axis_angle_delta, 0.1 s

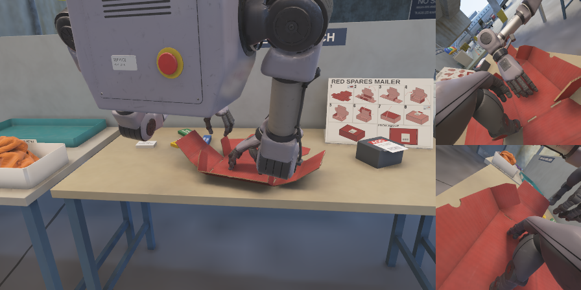R 473 9 15, 1 3 -100, 7 100 3, 96, tips 15 -10 123, 26 103 125, 5 104 125, -16 104 122, -39 99 105. L 528 135 130, 8 -1 -100, 0 100 -1, 47, tips 15 -16 124, 23 -78 125, 5 -78 125, -14 -78 122, -35 -78 110. Base. Camera -513 -313 520, 85 37 -37, 38 -92 -4

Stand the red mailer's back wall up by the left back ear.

right position: -0.5 -0.2 -1.5; rotation: -0.89 0.45 -0.06 2.2; gripper: 8.4; thumb: 0.0 0.5 0.1; index: 0.0 0.0 0.0; middle: 0.0 -0.4 0.2; ring: 0.0 0.0 0.0; little: -0.1 0.1 -0.1
left position: 4.8 0.4 0.1; rotation: 0.48 -0.86 0.18 0.3; gripper: 4.8; thumb: 0.0 0.1 0.0; index: 0.0 0.0 0.0; middle: 0.0 0.0 0.0; ring: 0.0 0.0 0.0; little: 0.0 0.0 0.0
